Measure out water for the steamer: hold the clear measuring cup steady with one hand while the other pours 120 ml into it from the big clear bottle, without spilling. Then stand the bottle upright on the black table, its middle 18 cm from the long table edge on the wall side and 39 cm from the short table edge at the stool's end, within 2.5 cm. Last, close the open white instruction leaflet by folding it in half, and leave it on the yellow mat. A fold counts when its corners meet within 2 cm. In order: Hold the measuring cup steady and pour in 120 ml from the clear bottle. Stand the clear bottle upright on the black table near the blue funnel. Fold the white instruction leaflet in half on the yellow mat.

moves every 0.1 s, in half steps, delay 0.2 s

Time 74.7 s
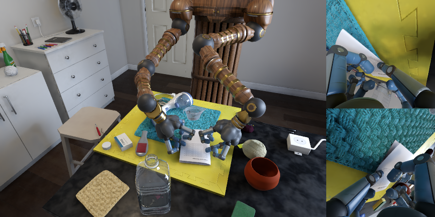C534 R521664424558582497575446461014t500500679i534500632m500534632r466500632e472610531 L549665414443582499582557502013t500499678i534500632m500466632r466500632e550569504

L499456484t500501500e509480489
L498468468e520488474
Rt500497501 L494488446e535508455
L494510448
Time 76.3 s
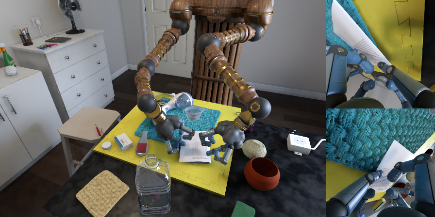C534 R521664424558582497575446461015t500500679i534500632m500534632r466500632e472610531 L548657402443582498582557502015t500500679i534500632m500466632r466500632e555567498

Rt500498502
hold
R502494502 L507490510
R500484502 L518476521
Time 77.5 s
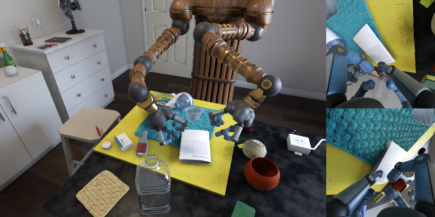C534 R511651425558582497575446461015t500500679i534500632m500534632r466500632e467605532 L559640416443582498582557502015t500500679i534500632m500466632r466500632e550555505

R445450512e484460497 L531456536
R449454510 L527460534
R454460507 L524464530
R463464509 L524470528
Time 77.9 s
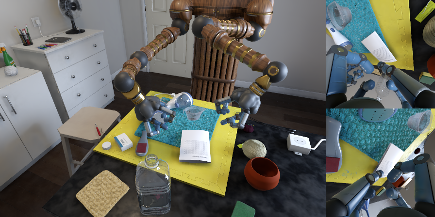C534 R498640427558582497575446461015t500500679i534500632m500534632r466500632e462598533 L566630425443582498582557502015t500500679i534500632m500466632r466500632e549548509

R474474506 L517478519
L509488509
R500498502
hold
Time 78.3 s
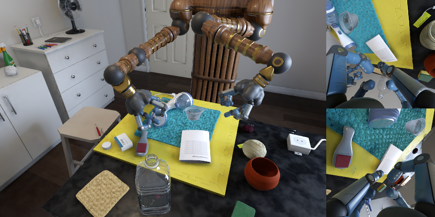C534 R490633428558582497575446462015t500500679i534500632m500534632r466500632e459593534 L569625430443582498582557502015t500500679i534500632m500466632r466500632e548545512

hold
hold
hold
R502498504
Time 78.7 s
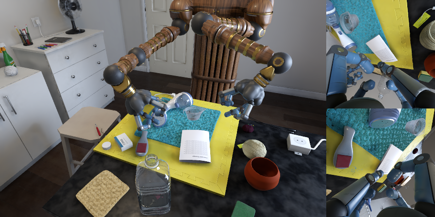C534 R490633428558582497575446461015t500500679i534500632m500534632r466500632e460593534 L569625430443582499582557502015t500500679i534500632m500466632r466500632e548545512

hold
hold
hold
Rt500494503i502500505m500501505r499500505
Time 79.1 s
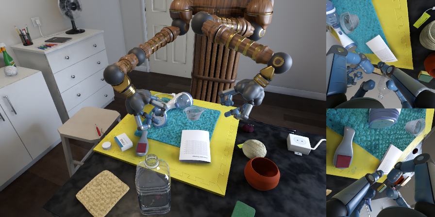C534 R490633429558582497575446461015t500500679i534500632m500534632r466500632e459593534 L569625430443582499582557502015t500500679i534500632m500466632r466500632e548545512

Rt500468510i512500525m500512525r489500525
Rt500429511i540500544m500540544r460500544
Rt500415502i560500540m500560540r441500540
Rt500423490i558500522m500558522r442500522
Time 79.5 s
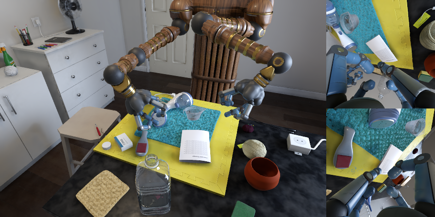C534 R490633429558582497575446461039t500481686i540500648m500539648r460500648e459593534 L570625430443582499582557502015t500500679i534500632m500466632r466500632e548545512

hold
Ri519500498m500520498r480500498
Rt500494497
Rt500497499m500505499
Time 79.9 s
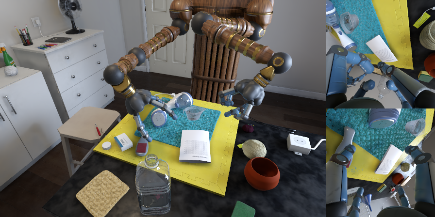C534 R490633429558582497575446461190t500393681i603500680m500603680r397500680e459593534 L569625430443582499582557502015t500500679i534500632m500466632r466500632e548545512

Rm500502500
Rt500501500
Rt500501500 Lt500509504i502500508m500498508r498500508
Rt500501500 Lt500540511i516500530m500484530r484500530
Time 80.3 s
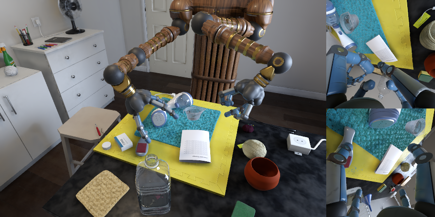C534 R490633429558582497575446461196t500389679i609500679m500610679r391500678e459593534 L570625430443582499582557502015t500500679i534500632m500466632r466500632e548545512

Lt500578509i547500545m500453545r454500545
Lt500590498i567500537m500433537r433500537
Lt500570489
Lt500537489
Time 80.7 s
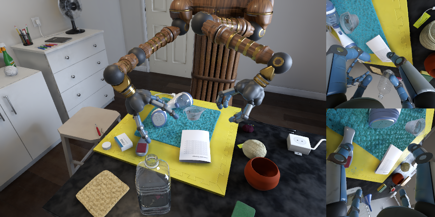C534 R490633429558582497575446461196t500390679i609500679m500610679r391500678e459593534 L569625430443582499582557502099t500556691i562499672m500438672r438500672e548545512

Lt500514494i514501498m500487498r487500498
hold
Lt500503499
Lt500502500
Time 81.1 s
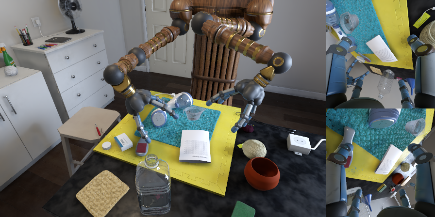C534 R490633429558582497575446461196t500390679i609500679m500610679r391500678e459593534 L570625430443582499582557502195t500609679i607500680m500394680r393500680e548545512

Lt500499500
Lt500499500
Lt500499500
hold
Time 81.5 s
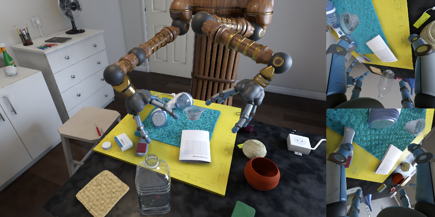C534 R490633429558582497575446461196t500390679i609500679m500610679r391500678e459593534 L569625430443582499582557502195t500610679i610500679m500391679r391500679e548545512

hold
hold
hold
hold
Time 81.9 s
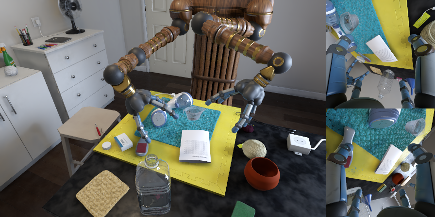C534 R490633429558582497575446461196t500390679i609500679m500610679r391500678e459593534 L569625430443582499582557502195t500610679i610500679m500391679r391500679e548545512

hold
hold
hold
hold
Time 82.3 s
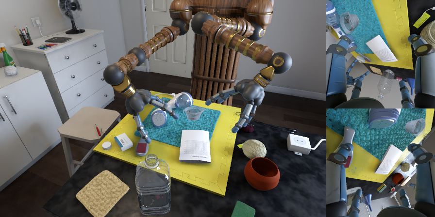C534 R490633429558582497575446461196t500390679i609500679m500610679r391500678e459593534 L569625430443582499582557502195t500610679i610500679m500391679r391500679e548545512

hold
hold
hold
hold
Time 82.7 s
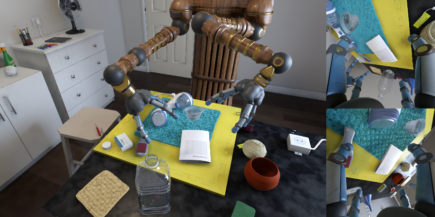C534 R490633429558582497575446461196t500390679i609500679m500610679r391500678e459593534 L569625430443582499582557502195t500610679i610500679m500391679r391500679e548545512

done
